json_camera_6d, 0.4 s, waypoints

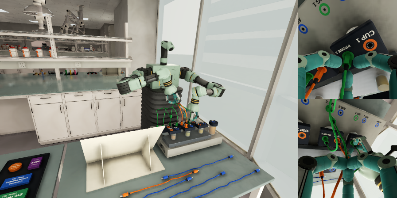R 195 28 1079, 38 84 38, 90 -43 5, 0, tips 0 -7 133, 7 3 133, -5 5 133. L 315 171 1123, -16 95 28, 94 7 33, 21, tips 0 19 132, 16 -9 132, -16 -9 132. Base. Camera 658, 4 -94 -33
{"right": {"position": [0.195, 0.028, 1.079], "rotation": [-0.203, -0.328, 0.922, 0.903, -0.427, 0.047], "gripper": 0.000, "thumb": [0.000, -0.007, 0.133], "index": [0.007, 0.003, 0.133], "middle": [-0.005, 0.005, 0.133]}, "left": {"position": [0.315, 0.171, 1.123], "rotation": [-0.294, -0.318, 0.901, 0.941, 0.066, 0.331], "gripper": 0.021, "thumb": [0.000, 0.019, 0.132], "index": [0.016, -0.009, 0.132], "middle": [-0.016, -0.009, 0.132]}, "base": [0.000, 0.000, 0.000]}

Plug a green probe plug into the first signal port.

{"right": {"position": [0.194, 0.028, 1.079], "rotation": [-0.203, -0.328, 0.922, 0.903, -0.427, 0.047], "gripper": 0.015, "thumb": [0.000, 0.011, 0.118], "index": [-0.016, -0.009, 0.110], "middle": [0.016, -0.009, 0.110]}, "left": {"position": [0.351, 0.119, 1.116], "rotation": [-0.295, -0.319, 0.901, 0.940, 0.071, 0.333], "gripper": 0.022, "thumb": [0.000, 0.019, 0.132], "index": [0.016, -0.009, 0.132], "middle": [-0.017, -0.010, 0.132]}, "base": [0.000, 0.000, 0.000]}
